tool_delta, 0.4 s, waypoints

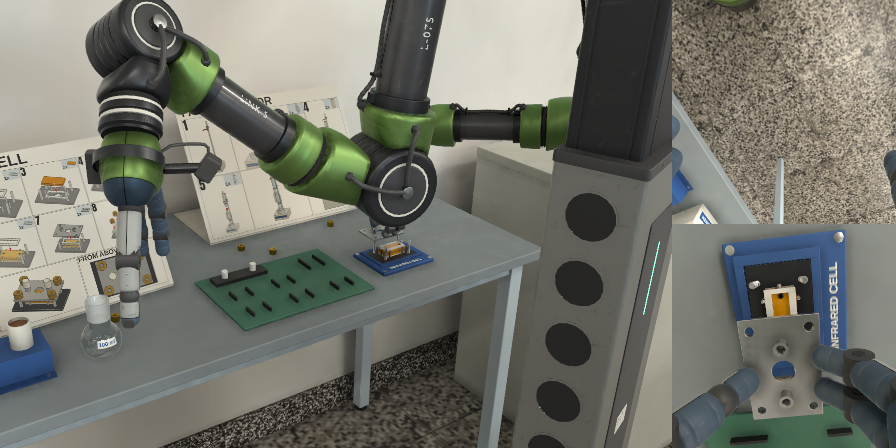R 107 600 1368, 0 100 0, 56 0 -83, 34, tips 0 -25 145, 12 26 147, -12 26 146. L -190 360 679, 0 100 0, 9 0 -100, 126, tips 0 75 145, 12 -74 147, -12 -74 147. Base. Camera 681, 1 40 92, 100 -2 0

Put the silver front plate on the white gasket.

R511503512500500499485t500513496i500488496m500490497 L499500500 B500500500
